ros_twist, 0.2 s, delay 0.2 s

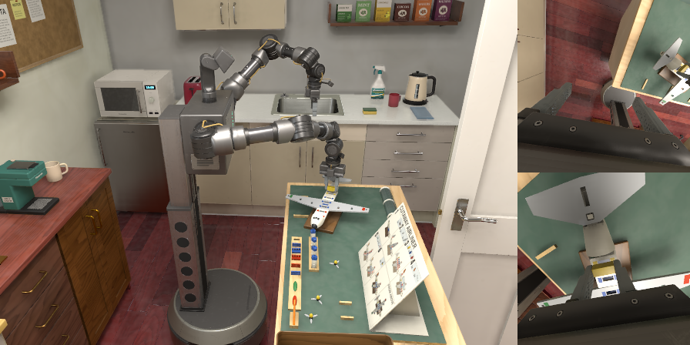R 596 3 122, 0 0 -100, 94 -33 0, 35. L 524 355 384, 0 0 -100, 0 -100 0, 110. Base. Camera 377 -1685 1080, -6 88 -46, 100 6 -2

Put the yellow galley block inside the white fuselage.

right_twist: {linear: {x: 0.001, y: 0.000, z: -0.029}, angular: {x: 0.00, y: 0.00, z: 0.00}}
right_gripper: {position: 0.030}
left_twist: {linear: {x: 0.000, y: 0.000, z: 0.000}, angular: {x: 0.00, y: 0.00, z: 0.00}}
left_gripper: {position: 0.110}
cmd_vel: {linear: {x: 0.000, y: 0.000}, angular: {z: 0.00}}
